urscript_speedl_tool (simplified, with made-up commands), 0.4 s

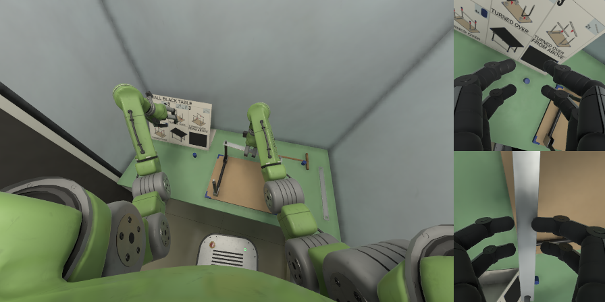R 127 652 437, 1 100 -3, -32 -3 -95, 18, tips 19 -24 130, 18 10 126, -18 21 132, -18 -25 129. L -281 528 538, 15 87 48, 95 -26 17, 33, tips 19 25 146, 18 -25 147, -18 -25 146, -18 25 146. Base. Camera 834, 0 83 56, 100 0 0

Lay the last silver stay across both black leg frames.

right: speedl(in_tool([0.001, -0.001, -0.060, 0.00, 0.00, 0.00]), a=5)
right: rq_move(179)
right: set_thumb([0.000, 0.003, 0.000])
right: set_index([0.000, 0.006, 0.003])
right: set_middle([0.000, 0.000, 0.000])
right: set_ring([0.000, 0.006, -0.006])
left: speedl(in_tool([0.000, 0.000, 0.000, 0.00, 0.00, 0.00]), a=5)
left: rq_move(187)
left: set_thumb([0.000, 0.000, 0.000])
left: set_index([0.000, 0.000, 0.000])
left: set_middle([0.000, 0.000, 0.000])
left: set_ring([0.000, 0.000, 0.000])
set_base([0.000, 0.000, 0.000])
